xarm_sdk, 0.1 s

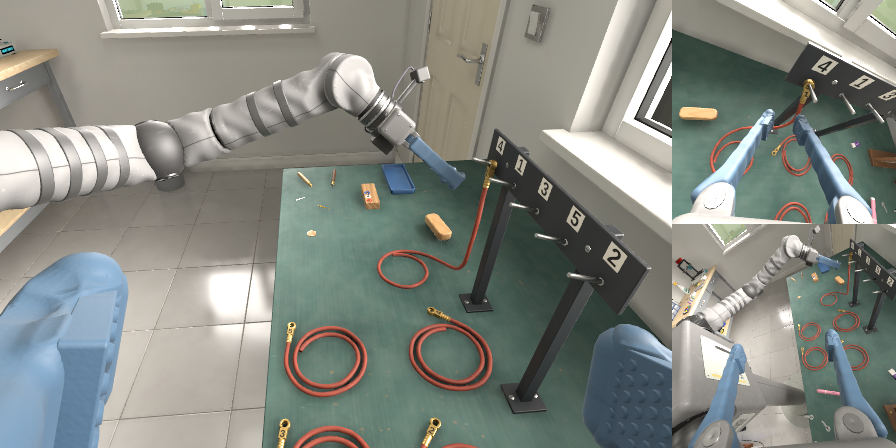R 288 -202 1293, 29 80 -53, 83 -49 -28, 124. L 759 135 1040, 53 -57 -63, -53 -80 27, 30. Camera 247 -234 1373, 46 66 -59, 81 -58 -1
right.set_servo_cartesian([287.8, -202.3, 1292.7, -151.7, -53.1, 36.3])
right.set_gripper_position(850)
left.set_servo_cartesian([758.5, 134.9, 1040.3, 156.5, -46.7, -16.0])
left.set_gripper_position(208)

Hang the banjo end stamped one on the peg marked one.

left.set_servo_cartesian([759.6, 117.5, 1044.3, 156.0, -46.3, -15.6])
